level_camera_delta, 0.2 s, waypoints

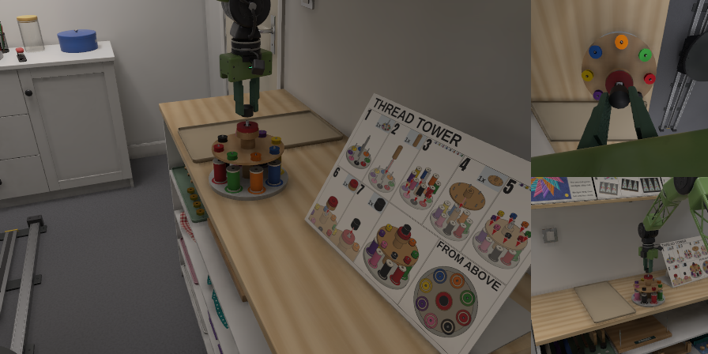R -44 370 983, -1 100 0, -82 -1 -58, 29. Base. Camera 1369, 0 48 88, 100 0 0

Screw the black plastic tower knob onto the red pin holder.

R500504499500500500472 B500500500
